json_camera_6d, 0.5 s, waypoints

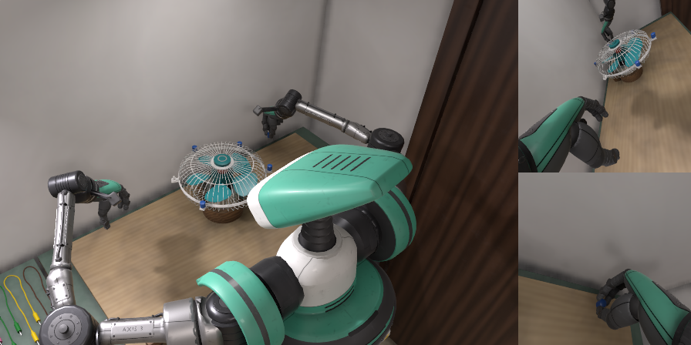R 38 -140 1688, -5 75 66, -34 -64 69, 6, tips 15 36 124, 24 57 125, 6 57 125, -10 41 58, -21 39 53. L -378 110 1243, -4 75 67, -34 62 -71, 60, tips 15 -9 125, 24 -84 126, 7 -84 125, -10 -40 66, -21 -40 59. Base. Camera 1159, 4 -74 -67
{"right": {"position": [0.038, -0.140, 1.688], "rotation": [-0.939, 0.191, -0.286, -0.340, -0.638, 0.691], "gripper": 0.006, "thumb": [0.015, 0.036, 0.124], "index": [0.024, 0.057, 0.125], "middle": [0.006, 0.057, 0.125], "ring": [-0.010, 0.041, 0.058], "little": [-0.021, 0.039, 0.053]}, "left": {"position": [-0.378, 0.110, 1.243], "rotation": [0.940, 0.252, -0.231, -0.340, 0.618, -0.709], "gripper": 0.060, "thumb": [0.015, -0.009, 0.125], "index": [0.024, -0.084, 0.126], "middle": [0.007, -0.084, 0.125], "ring": [-0.010, -0.040, 0.066], "little": [-0.021, -0.040, 0.059]}, "base": [0.000, 0.000, 0.000]}

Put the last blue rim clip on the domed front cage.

{"right": {"position": [-0.016, -0.172, 1.585], "rotation": [-0.933, 0.205, -0.297, -0.358, -0.634, 0.685], "gripper": 0.000, "thumb": [0.017, 0.049, 0.119], "index": [0.023, 0.049, 0.123], "middle": [0.006, 0.052, 0.122], "ring": [-0.010, 0.041, 0.056], "little": [-0.021, 0.041, 0.051]}, "left": {"position": [-0.378, 0.110, 1.243], "rotation": [0.940, 0.252, -0.231, -0.340, 0.618, -0.709], "gripper": 0.060, "thumb": [0.015, -0.009, 0.125], "index": [0.024, -0.084, 0.126], "middle": [0.007, -0.084, 0.125], "ring": [-0.010, -0.040, 0.066], "little": [-0.021, -0.040, 0.060]}, "base": [0.000, 0.000, 0.000]}
